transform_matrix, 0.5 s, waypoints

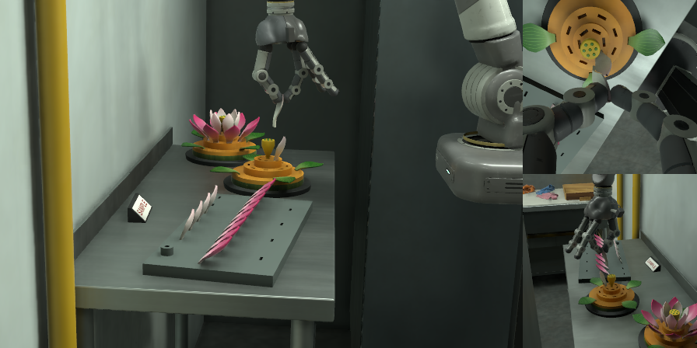R 494 -188 220, -5 -2 -100, -94 -35 5, 0, tips 0 -14 176, 30 109 169, 0 10 178, -30 111 168. Base. Camera 497 1747 527, 2 -97 -25, -100 -3 2
matrix: 0.348 -0.936 -0.052 0.494 -0.937 -0.348 -0.017 -0.188 -0.002 0.055 -0.999 0.220; gripper: 0.000; thumb: 0.000 -0.014 0.176; index: 0.030 0.109 0.169; middle: 0.000 0.010 0.178; ring: -0.030 0.111 0.168
base: 0.000 0.000 0.000

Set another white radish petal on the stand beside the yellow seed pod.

matrix: 0.428 -0.902 -0.052 0.487 -0.904 -0.428 -0.022 -0.216 -0.002 0.057 -0.998 0.155; thumb: 0.000 -0.009 0.174; middle: 0.000 0.003 0.176; ring: -0.030 0.115 0.165
base: 0.000 0.000 -0.001
